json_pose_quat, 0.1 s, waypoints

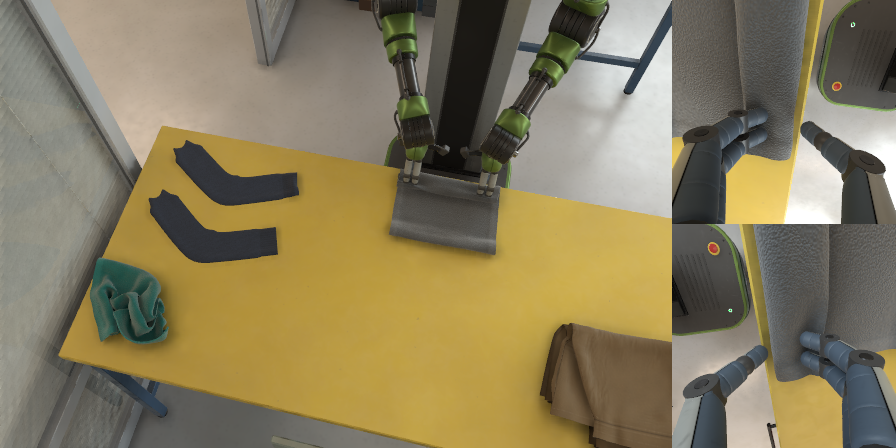R 348 -100 825, 16 0 -99, 99 0 16, 33, tips 0 -25 145, 12 25 146, -12 24 147. L 344 98 826, 16 0 -99, -99 0 -16, 33, tips 0 26 145, 12 -25 146, -12 -25 147. Base. Camera 1325 -36 2328, -45 -14 -88, -23 97 -3
{"right": {"position": [0.348, -0.100, 0.825], "rotation": [0.057, 0.706, 0.704, 0.056], "gripper": 0.033, "thumb": [0.000, -0.025, 0.145], "index": [0.012, 0.025, 0.146], "middle": [-0.012, 0.024, 0.147]}, "left": {"position": [0.344, 0.098, 0.826], "rotation": [0.057, -0.704, 0.706, -0.055], "gripper": 0.033, "thumb": [0.000, 0.026, 0.145], "index": [0.012, -0.025, 0.146], "middle": [-0.012, -0.025, 0.147]}, "base": [0.000, 0.000, 0.000]}

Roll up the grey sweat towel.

{"right": {"position": [0.335, -0.100, 0.820], "rotation": [0.120, 0.698, 0.696, 0.119], "index": [0.012, 0.025, 0.147], "middle": [-0.012, 0.025, 0.147]}, "left": {"position": [0.336, 0.098, 0.820], "rotation": [0.119, -0.696, 0.697, -0.122], "gripper": 0.034}}
